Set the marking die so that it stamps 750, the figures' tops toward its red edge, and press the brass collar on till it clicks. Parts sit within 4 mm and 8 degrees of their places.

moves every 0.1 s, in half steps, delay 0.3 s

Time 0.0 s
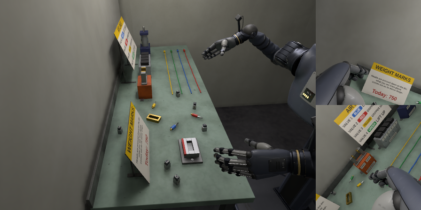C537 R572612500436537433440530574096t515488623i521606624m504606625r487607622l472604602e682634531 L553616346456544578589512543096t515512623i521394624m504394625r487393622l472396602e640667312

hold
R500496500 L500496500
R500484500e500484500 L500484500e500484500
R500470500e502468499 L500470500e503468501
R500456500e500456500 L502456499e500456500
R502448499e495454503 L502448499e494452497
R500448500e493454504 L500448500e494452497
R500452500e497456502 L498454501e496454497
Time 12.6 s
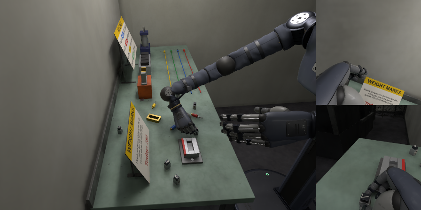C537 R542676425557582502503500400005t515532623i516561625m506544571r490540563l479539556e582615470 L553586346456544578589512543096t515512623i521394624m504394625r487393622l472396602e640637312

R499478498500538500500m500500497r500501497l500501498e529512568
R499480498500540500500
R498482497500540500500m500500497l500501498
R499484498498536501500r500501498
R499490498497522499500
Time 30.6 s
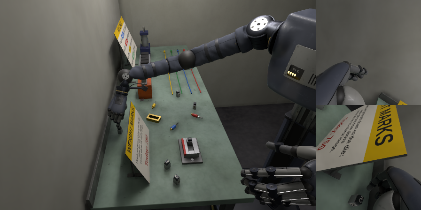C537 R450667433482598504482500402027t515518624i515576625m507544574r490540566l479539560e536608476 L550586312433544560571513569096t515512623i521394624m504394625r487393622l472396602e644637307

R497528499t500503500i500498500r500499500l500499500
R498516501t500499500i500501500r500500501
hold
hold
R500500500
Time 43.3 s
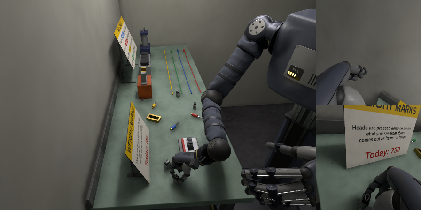C537 R515676361475594476431500572008t515531624i516563625m506544569r490540561l479540555e559637433 L550586311433544560571512569096t515512623i521394624m504394625r487393622l472396602e644637307

R527472552500464500500m500500497l500501498
R528474551500464500500
R529478548502462499500m500501498r499501499
R527478547500462500500
R527478547500464500500
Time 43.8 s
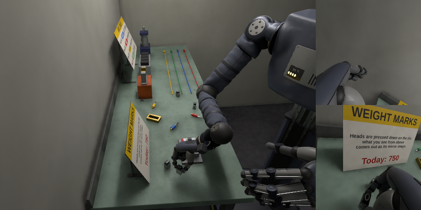C537 R519668368480594472418500558008t515531624i515563625m506544565r490541557l479541552e555636446 L550586311433544560571512569096t515512623i521394624m504394625r487393622l472396602e644637307

R525476548499464498500r500502499e486470586
R525478548499464498500e486464586
R525480548500464500500e494460586
R525492548500464500500e501458587
R521504546500466500500
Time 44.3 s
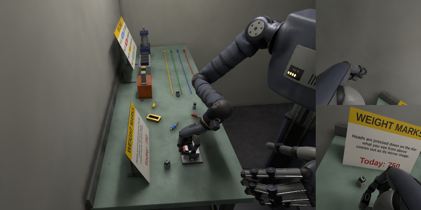C537 R526662380491594467404500527008t515531624i515563625m507545563r490542556l478541551e553632469 L550586311433544560571512569096t515512623i521394624m504394625r487393622l472396602e644637307

R512518534500478500500
R503526521500488500500
R499520507
R499508503
hold
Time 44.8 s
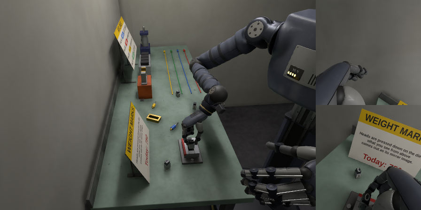C537 R532661392500594466400500498008t515531624i515563625m507545563r490543556l478541551e553622490 L550586311433544560571512569096t515512623i521394624m504394625r487393622l472396602e643637307

hold
R499502503
R498506505
R500510504
R501510502
